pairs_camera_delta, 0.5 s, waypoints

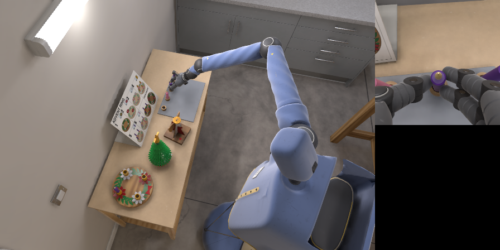R -117 -296 1880, -56 16 81, 42 -79 44, 11, tips 0 -18 176, 15 16 178, -15 14 178. Base. Camera 1576, 1 -49 -87

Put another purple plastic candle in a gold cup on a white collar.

position x=-21 y=-32 z=-59 rotation rx=+4.0 ry=+2.8 rz=+0.0 grip=-11 thumb thumb_x=+0 thumb_y=+5 thumb_z=-2 index index_x=+0 index_y=-7 index_z=-3 middle middle_x=+0 middle_y=-3 middle_z=-1 | base forward=+0 left=+0 turn_left=+0.0
